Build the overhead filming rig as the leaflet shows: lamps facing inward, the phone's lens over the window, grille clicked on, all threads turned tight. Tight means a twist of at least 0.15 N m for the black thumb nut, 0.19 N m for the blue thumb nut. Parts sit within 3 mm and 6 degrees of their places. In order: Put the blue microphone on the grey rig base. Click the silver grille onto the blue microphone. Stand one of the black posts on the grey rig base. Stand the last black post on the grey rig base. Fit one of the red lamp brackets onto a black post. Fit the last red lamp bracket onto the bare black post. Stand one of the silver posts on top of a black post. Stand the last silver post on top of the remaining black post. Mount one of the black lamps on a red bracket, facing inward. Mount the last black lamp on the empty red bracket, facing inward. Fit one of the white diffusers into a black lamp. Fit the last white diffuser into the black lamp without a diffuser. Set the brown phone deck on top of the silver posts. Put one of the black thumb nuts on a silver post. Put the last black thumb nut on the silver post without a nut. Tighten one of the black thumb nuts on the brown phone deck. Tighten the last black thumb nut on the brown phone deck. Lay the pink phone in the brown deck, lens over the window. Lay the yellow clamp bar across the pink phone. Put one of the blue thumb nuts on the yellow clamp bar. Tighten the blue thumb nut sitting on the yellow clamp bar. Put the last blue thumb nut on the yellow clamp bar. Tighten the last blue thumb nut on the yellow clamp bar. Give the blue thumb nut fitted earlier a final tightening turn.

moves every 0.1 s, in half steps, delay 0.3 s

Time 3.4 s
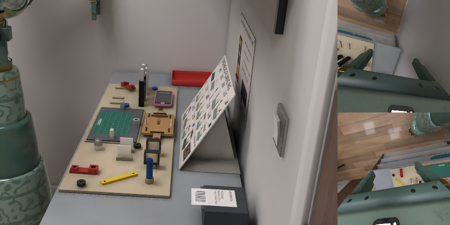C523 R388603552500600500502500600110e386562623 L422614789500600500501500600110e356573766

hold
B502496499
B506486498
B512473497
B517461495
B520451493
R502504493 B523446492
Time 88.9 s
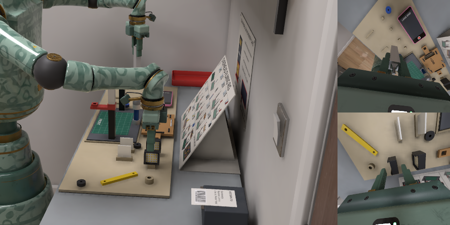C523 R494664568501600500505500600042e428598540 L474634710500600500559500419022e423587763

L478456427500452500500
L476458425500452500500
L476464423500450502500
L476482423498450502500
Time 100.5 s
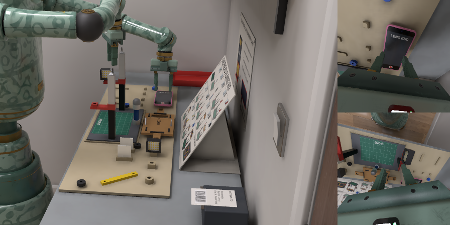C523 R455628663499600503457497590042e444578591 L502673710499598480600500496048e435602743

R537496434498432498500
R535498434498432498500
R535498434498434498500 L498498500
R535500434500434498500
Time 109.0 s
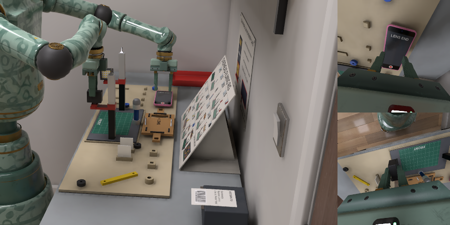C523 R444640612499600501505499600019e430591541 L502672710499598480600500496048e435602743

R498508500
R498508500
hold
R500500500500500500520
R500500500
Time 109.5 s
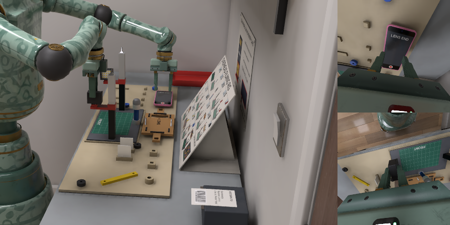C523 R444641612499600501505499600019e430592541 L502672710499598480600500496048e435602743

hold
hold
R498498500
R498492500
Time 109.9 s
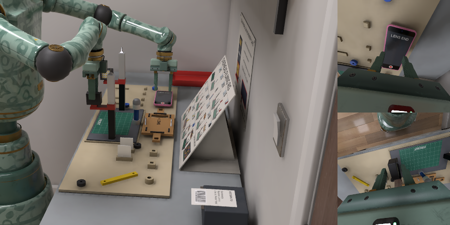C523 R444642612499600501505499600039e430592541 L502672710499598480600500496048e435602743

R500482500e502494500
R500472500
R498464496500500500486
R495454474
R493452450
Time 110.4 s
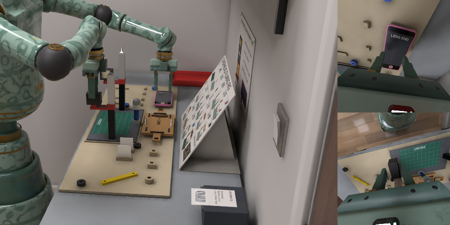C523 R444640612499600501505499600039e430591541 L502672710499598480600500496048e435602743

R498468428
R504490418e445500437
R516508419
R524524427
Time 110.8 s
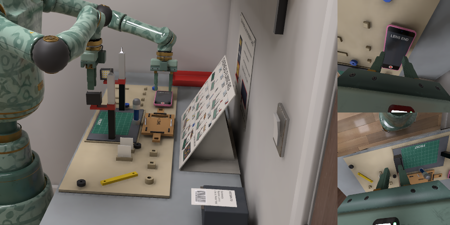C523 R443631607499600501505499600025e428584536 L502672711499598479600500496048e435602743

R533544440498500498500
R538562454
R542570464
R547570470
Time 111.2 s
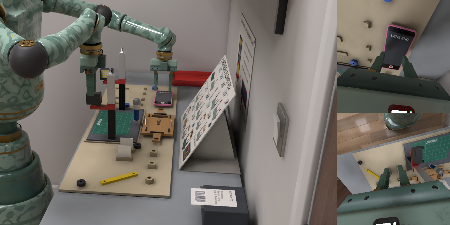C523 R446632590499600501505499600025e417586524 L502672710499598480600500496048e435602743

R551568475
R553568481
R557568487
R558564491
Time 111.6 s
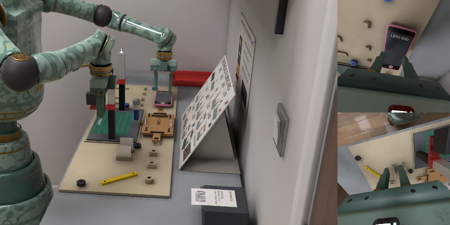C523 R456646581499600501505499600025e413594523 L502672710499598480600500496048e435602743

R548550496
R534534500e509528524
R516518501
R504506502
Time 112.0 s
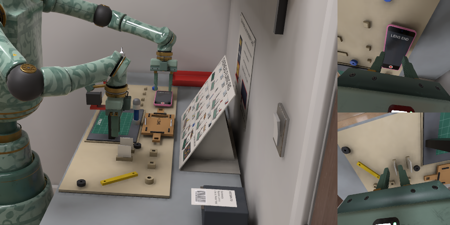C523 R468661578499600501505499600025e415602528 L502672710499598480600500496048e435602743

hold
R500498502
hold
hold
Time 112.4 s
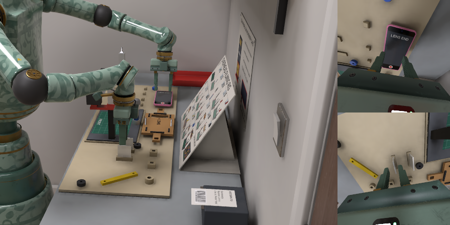C523 R472666577500600501505499600025e416606531 L502672710499598480600500496048e435602743

R500514502
R500528504
R500528502
R500518500
R498508502500500498500
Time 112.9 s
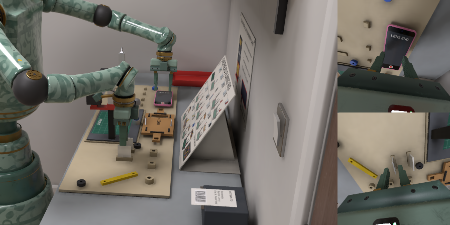C523 R472668578500600501505499600025e416606532 L502672710499598480600500496048e435602743

R498504502
hold
hold
R498498500500500500475
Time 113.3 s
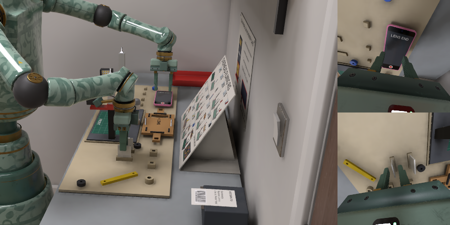C523 R472671578501600500505500600025e416609533 L502672710499598480600500496048e435602743

hold
hold
R500500500
R500498500
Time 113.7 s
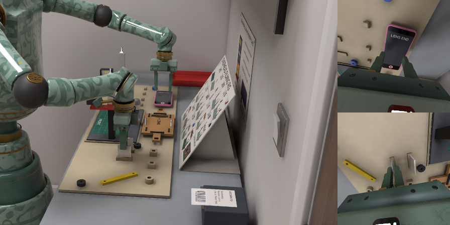C523 R472671578501600500505500600002e416609533 L502672710499598480600500496048e435602743

R500488500
R500476500
R498474500
R500474504
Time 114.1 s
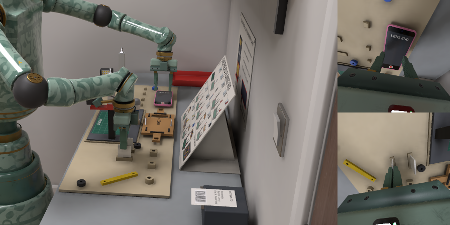C523 R472671578501600500505500600002e416609533 L502672710499598480600500496048e435602743

R503460514
R506440530
R506422542
R507412550
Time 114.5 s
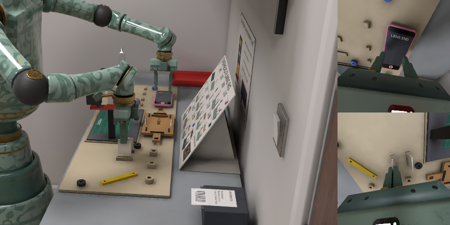C523 R472665579501600500505500600002e417606532 L502672710499598480600500496048e435602743

R507408552
R505412554
R505428560
R504446570
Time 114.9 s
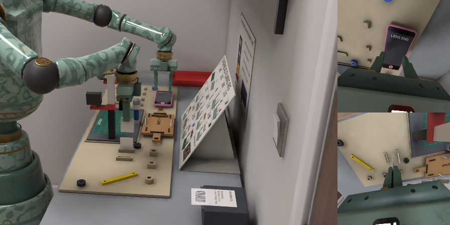C523 R474649588501600500505500600002e423599534 L502672710499598480600500496048e435602743

R500458584
R497466596e539480566
R491470601502500500500
R487472601
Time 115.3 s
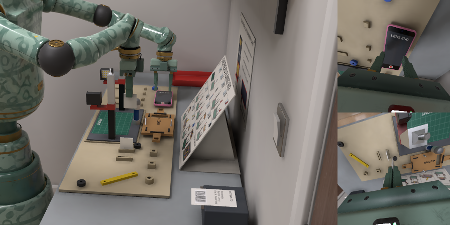C523 R475635602501600500505500600002e431589542 L502672710499598480600500496048e435602743

R481476601502500500500
R477478601
R471478600e520484575
R465480596502500500500e514490573
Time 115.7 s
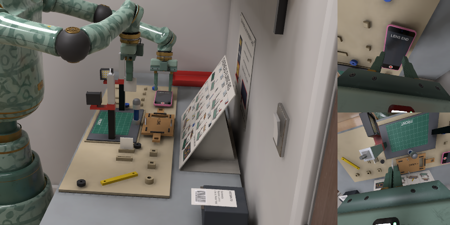C523 R473628623500600501505499600002e439584557 L502672710499598480600500496048e435602743

R459484594
R453488595
R447490593
R444492589
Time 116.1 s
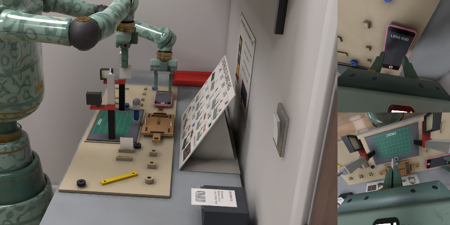C523 R467624644500600501505499600002e444580573 L502672710499598480600500496048e435602743

R442500583
R444506573e491506563
R457514552502500500500
R472518533
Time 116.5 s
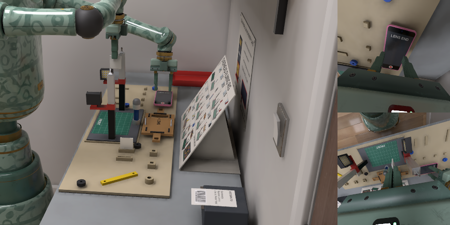C523 R455623663500600501505499600002e444575590 L502672710499598480600500496048e435602743

R487512515
hold
hold
hold
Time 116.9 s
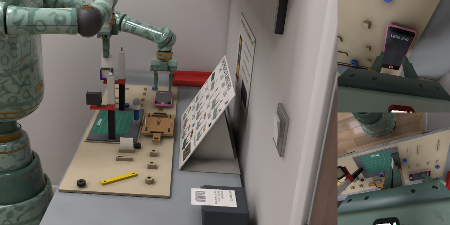C523 R447626674500600502505498600002e443577601 L502672710499598480600500496048e435602743

hold
R496504502498496498500
R494510504498494496500
R494510504498496496500
R496506502
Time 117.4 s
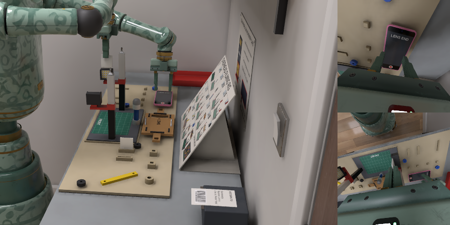C523 R447626674500600502505498600002e443577601 L502672710499598480600500496048e435602743

R498504500
R500504500
R500506500
R500510500
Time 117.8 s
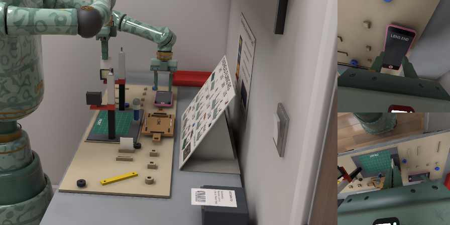C523 R447628675502600500503500600002e442578602 L502672710499598480600500496048e435602743

R500512500
R500514500
hold
R502514498
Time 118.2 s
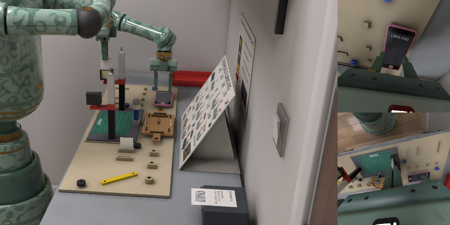C523 R447629675502600500503499600002e442578602 L502672710499598480600500496048e435601743

hold
hold
R502504500
R502496500
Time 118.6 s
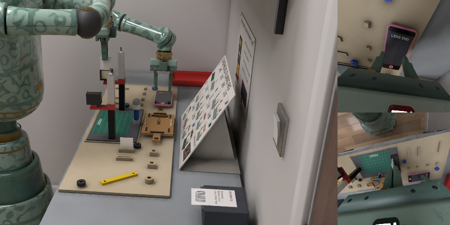C523 R446629675502600501503499600002e442578603 L502672710499598480600500496048e435602743

R502496498498500500500
R502498496
R502498498500502500500
R500498498500502500500
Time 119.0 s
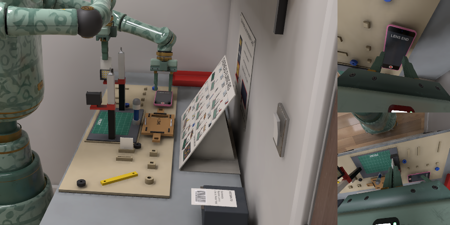C523 R447628675502600500503500600002e442578603 L502672710499598480600500496048e435602743

hold
hold
R496498498502504498500
R494496494502506496500
R494498494502504498500
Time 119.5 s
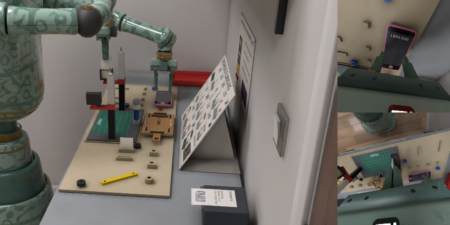C523 R447628674502600500503500600002e442577602 L502672710499598480600500496048e435602743

R496502498
R498504500
R498506500
R498508500
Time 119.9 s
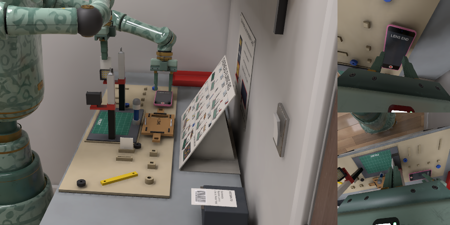C523 R446628673504600501506499600002e443577601 L502672710499598480600500496048e435601743

R500508500
R500508500
R498510500
R498510500
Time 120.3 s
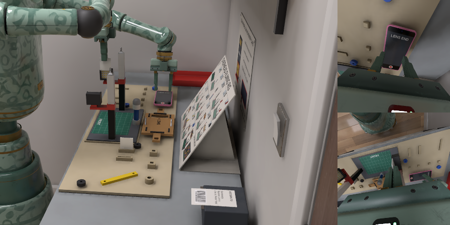C523 R446629674503600501506499600002e443578601 L502672710499598480600500496048e435602743

hold
hold
R500516500
R498524500
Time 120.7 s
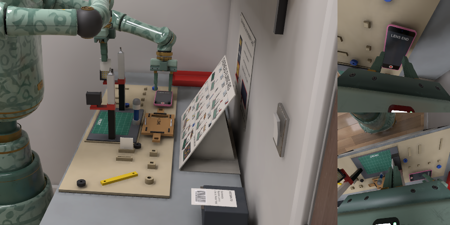C523 R446630674504600501506499600002e442578601 L502672710499598480600500496048e435601743

R500530500e498530500
R500530500
R500522500
R500512500
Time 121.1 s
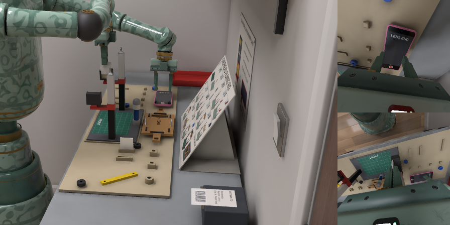C523 R446634674503600501506499600002e442581601 L502672710499598480600500496048e435602743

hold
R500506500500500500521
hold
hold
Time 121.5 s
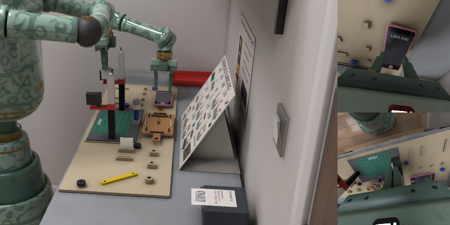C523 R446638674503600501506499600002e442585601 L502672710499598480600500496048e435602743

hold
R498498498
R498492498
R498484500
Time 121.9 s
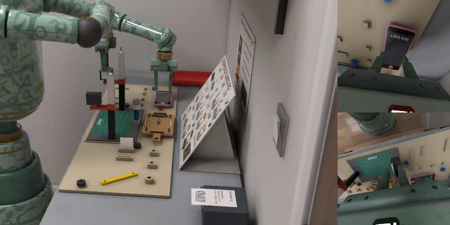C523 R447639674504600501506499600023e442585601 L502672710499598480600500496048e435602743

R500476500
R502470498500500500503
R509454490
R519436481 L500498496
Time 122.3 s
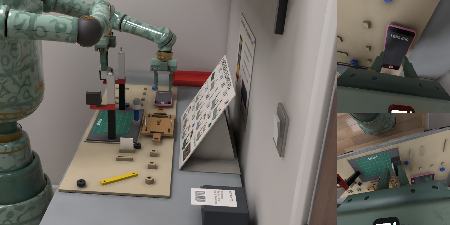C523 R446637674503600501506499600023e442584601 L502672710499598480600500496048e435602743

R529424471 L499494480
R536426460e504458468 L498490460
R551454441 L497486432
R562486423500500502500 L495486410
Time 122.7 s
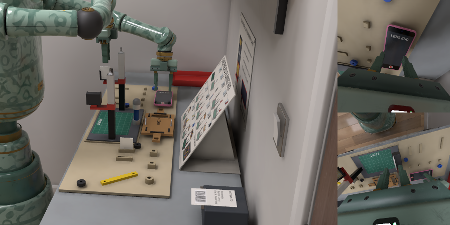C523 R449628672503600501506499600026e443577599 L502672710499598479600500496048e435602743

R564510411 L495492396
R557518407 L495498392
R549524403498500502500e496532422 L493506392
R541528402e492536424 L493512398
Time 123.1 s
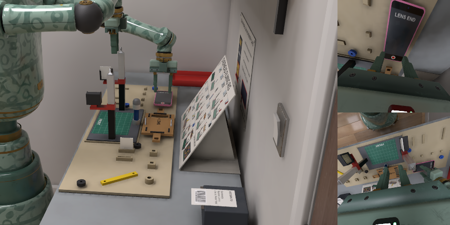C523 R459618660503600501506498600026e444572589 L502670697499598480600500496048e438601738

R533532400e486536421 L496518422
R527534399498498500500 L497520448
R519536397498498502500 L497514476
R511540397 L498504492
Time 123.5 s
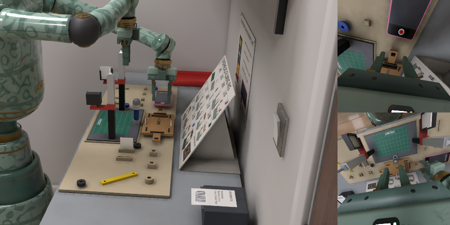C523 R470623639502600501506499600026e444578572 L500671675499598480600501496048e442603726

R503542398e464538424
R495544398 L498498500500502500500
R491546398500500502500
R487552407
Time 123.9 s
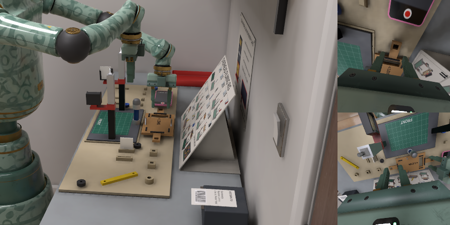C523 R475631618501600501505499600026e439585555 L500674668499598480600500496048e443605721

R489574434
R492594466
R495600488e478564505
R498592496498500500500 L500500500
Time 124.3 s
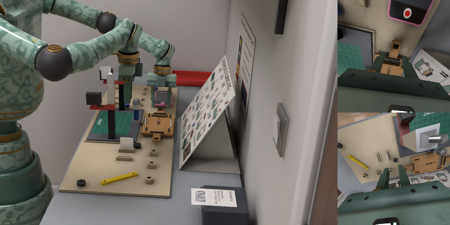C523 R473641596500600501505499600026e428593539 L500674668498598480600500495048e443605721

R498568500
R498542502
R498518502
hold
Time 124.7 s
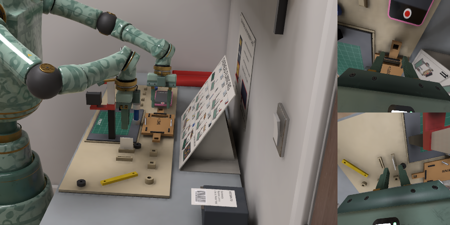C523 R472661591499600501505499600026e423605538 L500674668498598480600501495048e443605721

hold
R502512502
R504524502
R502524502
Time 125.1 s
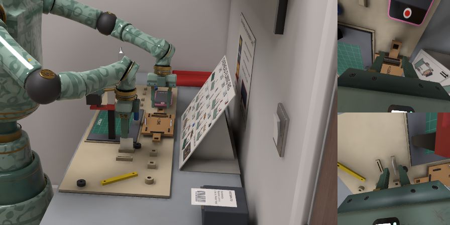C523 R472667592500600500505500600026e422608539 L500674668498598480600501495048e443605720

R500514500500500498500
R498506500
R498504500
hold
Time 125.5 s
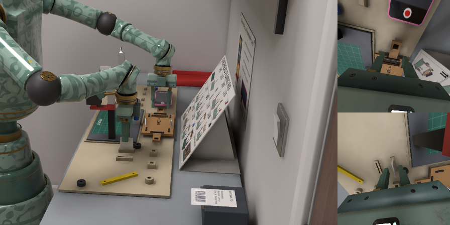C523 R473671592500600500505500600026e422610541 L500674668498598480600501495048e443605720

hold
R500498500500500500474
hold
hold
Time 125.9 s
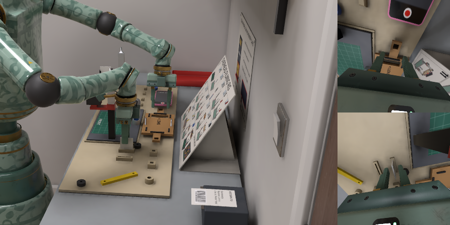C523 R473672592500600500505500600026e422611541 L500674668498598480600501495048e443605720

hold
R498496500
R498488500
R500474500
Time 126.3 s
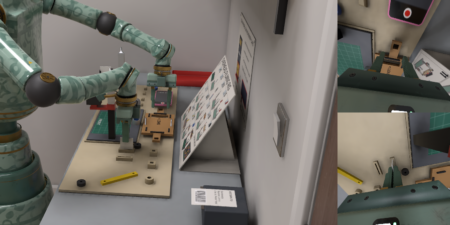C523 R473672592500600500505500600002e422611541 L500674668498598480600501495048e443605720

R500448500
R500424500
R498406500
R496396500
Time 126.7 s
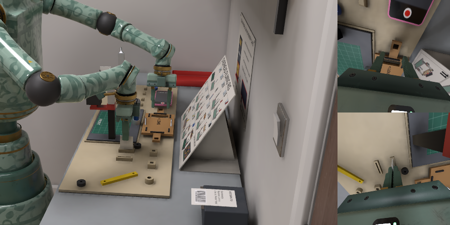C523 R473669592500600501505499600002e422609540 L500674668498598480600501495048e443605720

R492398498
R482408495
R454424492
R423436492e476460461
